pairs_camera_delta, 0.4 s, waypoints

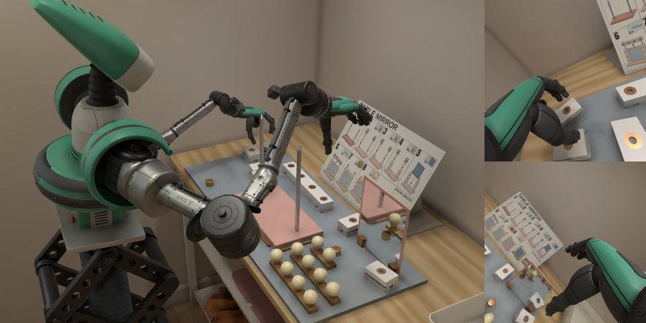R 242 -65 1347, 33 74 58, 66 -62 42, 96, tips 15 -12 123, 21 106 124, 4 106 125, -13 107 122, -28 104 102. L 74 -93 2019, 30 85 43, -81 47 -35, 65, tips 15 -7 124, 24 -86 125, 6 -87 125, -10 -40 66, -22 -39 60. Base. Camera 1026, -2 -87 -49

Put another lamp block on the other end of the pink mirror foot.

R: position x=+0 y=+0 z=+0 rotation rx=+0.0 ry=+0.0 rz=+0.2 thumb thumb_x=+0 thumb_y=+0 thumb_z=+0 index index_x=+0 index_y=+0 index_z=+0 middle middle_x=+0 middle_y=+0 middle_z=+0 ring ring_x=+0 ring_y=+0 ring_z=+0 little little_x=+0 little_y=+0 little_z=+0 | L: position x=+27 y=-5 z=+57 rotation rx=-16.2 ry=-13.5 rz=-4.7 grip=+1 thumb thumb_x=+0 thumb_y=+0 thumb_z=+0 index index_x=+0 index_y=+0 index_z=+0 middle middle_x=+0 middle_y=+0 middle_z=+0 ring ring_x=+0 ring_y=+0 ring_z=+0 little little_x=+0 little_y=+0 little_z=+0 | base forward=+0 left=+0 turn_left=+0.0
